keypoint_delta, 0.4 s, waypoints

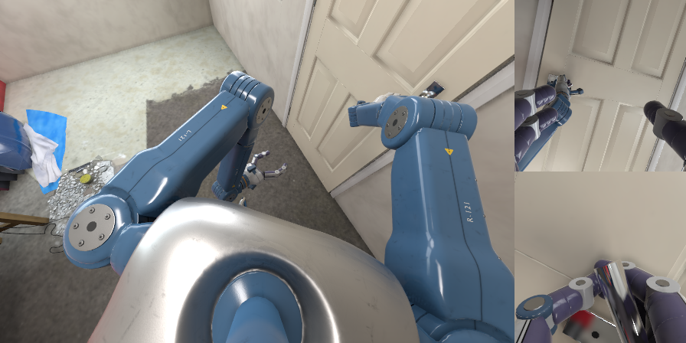R 555 538 530, 84 26 47, 0 -88 48, 0, tips 0 -2 142, 12 3 145, -12 4 144. L 68 613 310, 78 19 60, -63 21 75, 82, tips 0 50 145, 12 -49 146, -12 -48 147. Camera 1485, -1 92 39, 100 1 0

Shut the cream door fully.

R518503503499498502499497502t500494502i500502501m500502501 L501501499502496498496499505t500500500i500501500m500500500
